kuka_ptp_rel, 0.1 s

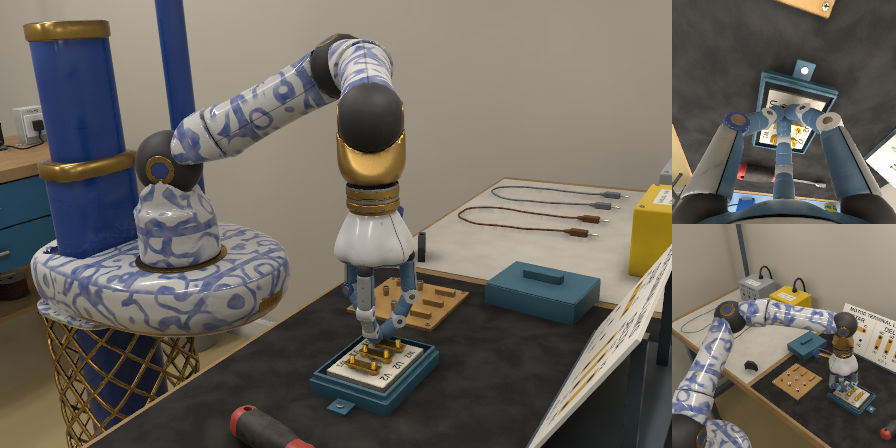R joints -31 63 -81 92 63 81 -42, 540 -128 48, 0 -1 -100, 96 -26 0, 1, tips 0 -8 146, 8 4 147, -7 4 146. Torso joints 424. Base. Camera 900 -715 402, -55 78 -31, 83 56 -5

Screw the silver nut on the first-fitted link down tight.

PTP_REL {A1 -0.12, A2 1.40, A3 -1.33, A4 -0.08, A5 1.31, A6 1.26, A7 11.22}
GRIP(0.0)
